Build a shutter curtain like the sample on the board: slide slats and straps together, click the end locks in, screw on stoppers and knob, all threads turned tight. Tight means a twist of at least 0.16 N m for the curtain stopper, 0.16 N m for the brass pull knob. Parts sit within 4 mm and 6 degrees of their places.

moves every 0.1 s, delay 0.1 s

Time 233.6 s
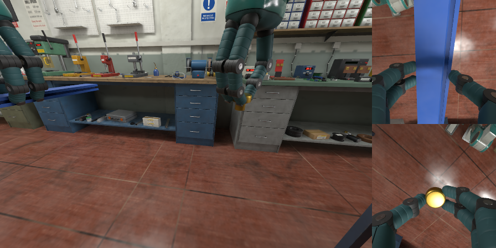C524 R523515304500600501418500442020t500481645i512519646m488518646e594468283 L429514303501600500404501528042t500529645i512470646m488470646e374467254 E500524

B556502471
B552503474
B547503476
B541502479
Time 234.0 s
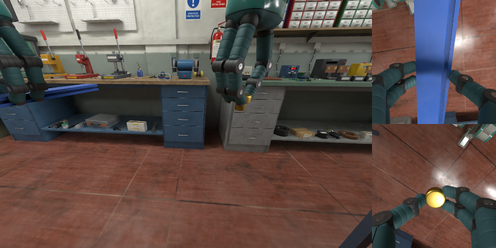C524 R523515304500600501418500442020t500481645i512519646m488518646e594468283 L429514303501600500404501528042t500529645i512470646m488470646e374466254 E500524

B536502482
B530502485
B523501488
B516501492
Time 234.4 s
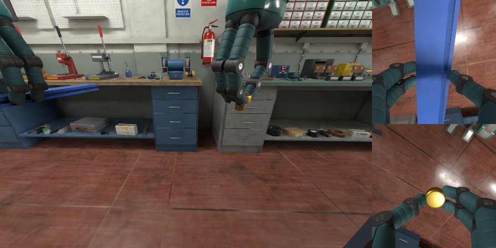C524 R523515304500600500418500442020t500481645i512519646m488518646e594468283 L429514303501600500404501528042t500529645i512470646m488470646e374466254 E500524

B509501495
B504500498
B503500498
B505501497
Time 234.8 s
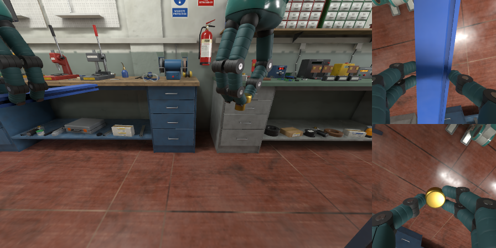C524 R523515304500600501418500442020t500481645i512519646m488518646e593468284 L429514303501600500404501528042t500529645i512470646m488470646e374467254 E500524

B510501494
B514501491
B518501489
B522502487
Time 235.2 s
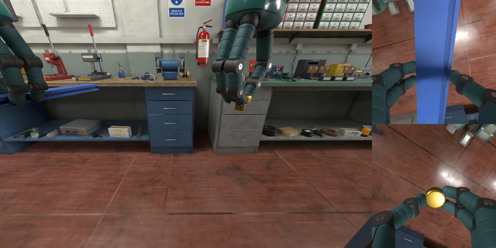C524 R523515304500600501418500442020t500481645i512519646m488518646e593468283 L429514303501600500404501528042t500529645i512470646m488470646e374467254 E500524

B526502485
B529502483
B532502481
B535502479
